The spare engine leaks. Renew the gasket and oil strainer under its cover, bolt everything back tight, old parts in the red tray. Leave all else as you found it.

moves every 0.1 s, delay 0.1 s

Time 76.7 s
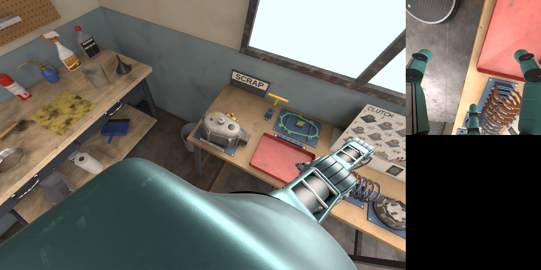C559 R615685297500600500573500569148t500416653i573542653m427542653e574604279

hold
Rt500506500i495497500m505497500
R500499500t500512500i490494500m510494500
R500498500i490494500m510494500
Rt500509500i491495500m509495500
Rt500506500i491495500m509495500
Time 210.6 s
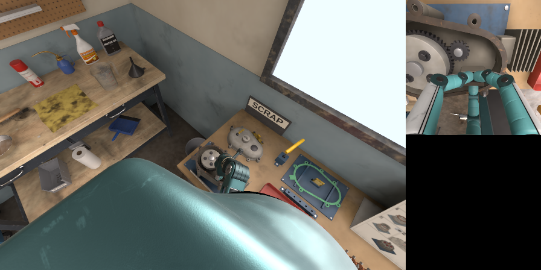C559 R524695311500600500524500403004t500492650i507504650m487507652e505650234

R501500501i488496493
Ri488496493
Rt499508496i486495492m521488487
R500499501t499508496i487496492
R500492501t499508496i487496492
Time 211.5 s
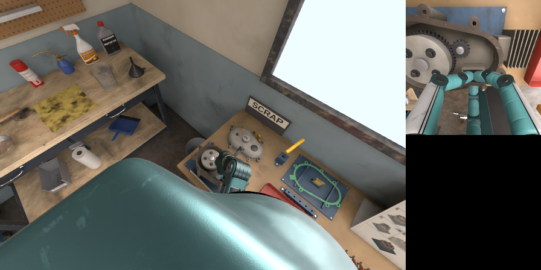C559 R524689312500600500524500403004t500492650i507504650m487507652e505650235

R518472486500505501500t500508496i489493492m517490490
R530482477500508501500t500507496i489494493
R538494470499510500500
R542502466499511500500m516491490
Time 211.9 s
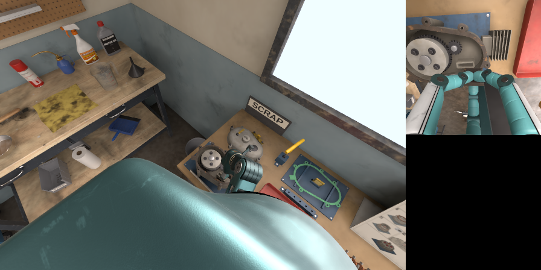C559 R531678306499600501518501402004t500492650i507504650m487508652e505650237

R543503466499511500500
R542504466499510499500
R541504465499510499500
R540505463499509499500
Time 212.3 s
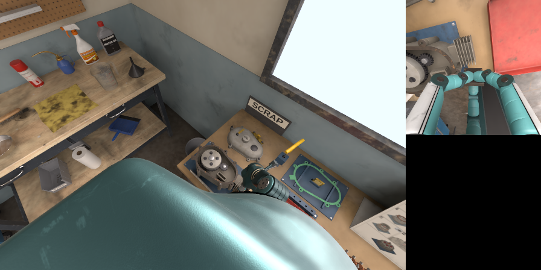C559 R548679292499600501502501400004t500492650i507504650m487508652e502650237

R540506462500508500500
R539507462500507500500t500507496i489494493m517490490
R538507462499506499500
R538506462499506499500
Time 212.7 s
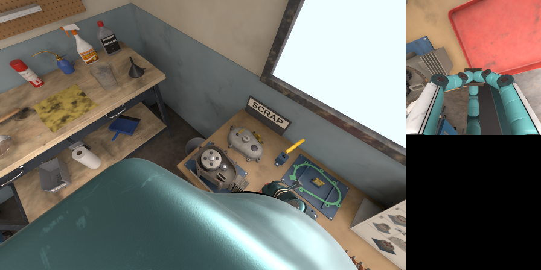C559 R565681276499600501490501400004t500492650i507504650m487508652e505650241

R538506461499506500500
R537506461499507500500
R537507461499506500500
R535506464499506499500
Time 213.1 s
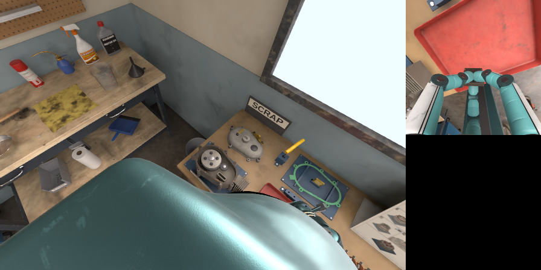C559 R580684260499600501481501402004t500492650i507504650m487508652e515650242

R531505468499505499500
R524504475499504500500
R518503482500503500500
R510501490
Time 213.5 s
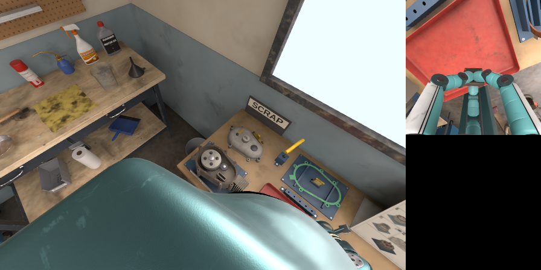C559 R593686246499600501474501403004t500492650i507504650m487508652e526648239

hold
R500500500499500499500
hold
hold
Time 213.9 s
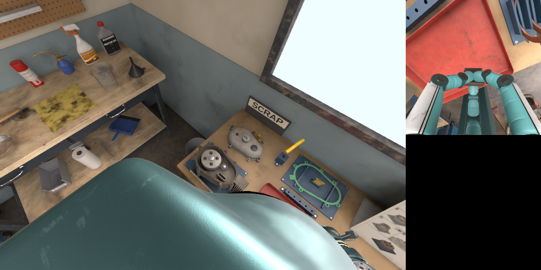C559 R595687244500600501473501404004t500492650i507504650m487508652e528648238

R500508501
R500520500
R499530500
R499535500
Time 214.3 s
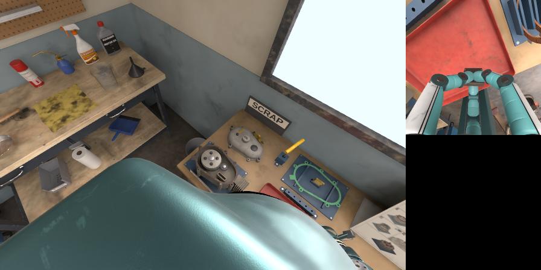C559 R595691244500600500473500404004t500492650i507504650m487508652e527648238

R500532500
R500525500
R500517500
R500513500
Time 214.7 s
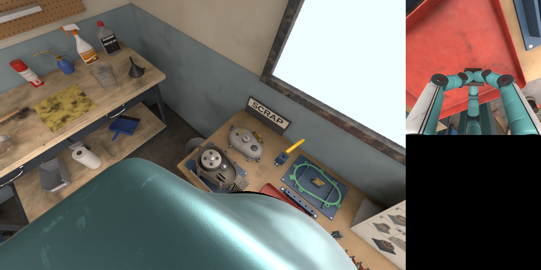C559 R595703244500600500473500404004t500492650i507504650m487508652e526648238

R500507500t500504497i493496495m514492492
R500503500t500496501i501501500m505497497
Rt500489502i509505502m497501500
Rt500488503i511506503m496502500
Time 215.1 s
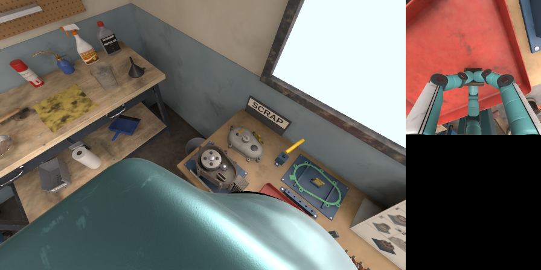C559 R595707244500600500473500404005t500491649i507504650m486508652e525648239

Rt500489503i511506503m496502501
R500499500t500496502i506503502
R500491500t500499500i502501500
R500480500t500501500i499500500
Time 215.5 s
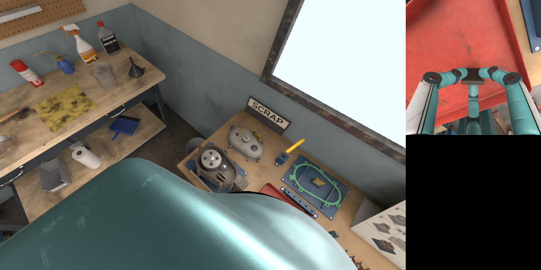C559 R595707244500600500473500404025t500479653i518510653m483510653e525648239

R500471500
R500467500t500501500
R500469500
R500475500
